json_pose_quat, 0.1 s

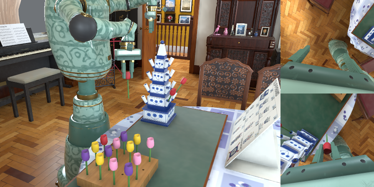R 302 -253 271, 2 -12 -99, -86 -51 4, 24. L 346 340 422, 0 0 -100, 1 -100 0, 110. Base. Camera 512 -1281 568, -14 93 -34, 99 15 1
{"right": {"position": [0.302, -0.253, 0.271], "rotation": [0.047, 0.869, -0.491, 0.037], "gripper": 0.024}, "left": {"position": [0.346, 0.340, 0.422], "rotation": [0.000, -1.000, -0.004, 0.001], "gripper": 0.110}, "base": [0.000, 0.000, 0.000]}

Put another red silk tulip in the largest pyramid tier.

{"right": {"position": [0.309, -0.196, 0.277], "rotation": [0.062, 0.867, -0.490, 0.064], "gripper": 0.019}}
